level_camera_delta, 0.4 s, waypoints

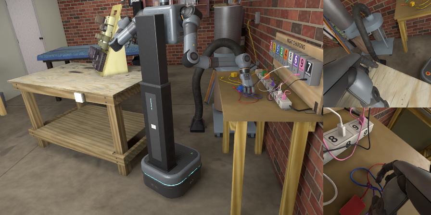R 531 549 1431, 13 95 29, -6 30 -95, 18, tips 17 23 108, 26 70 109, 6 44 75, -13 40 66. L -276 297 2170, -11 98 -18, -87 -18 -46, 71, tips 17 13 122, 29 -104 124, 6 -44 75, -13 -40 67. Base. Camera 1438, -3 39 92, 100 8 0

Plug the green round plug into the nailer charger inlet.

R497455496497491496501t500500500i500500500m500500500r500500500 L500500500t500500500i500498500m500500500r500500500 B500500500
